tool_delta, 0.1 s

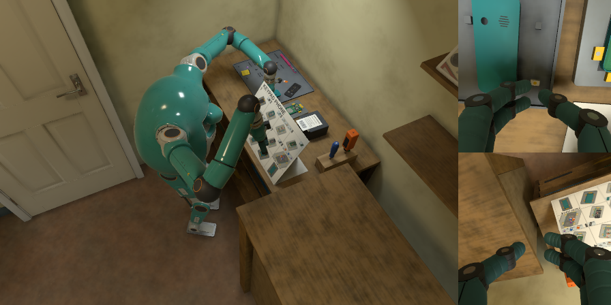R 99 1039 757, 26 97 -1, -12 4 99, 22, tips 0 -20 145, 12 19 146, -12 19 147. L 171 1416 1360, -1 100 0, 43 1 -90, 8, tips 0 13 145, 12 -12 147, -12 -12 147. Base. Camera 2275, -2 82 58, 100 3 0

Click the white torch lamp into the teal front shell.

R500500500500500500501t500500500i500499500m500500500 L500499511500500500501t500500500i500500500m500500500 B500500500
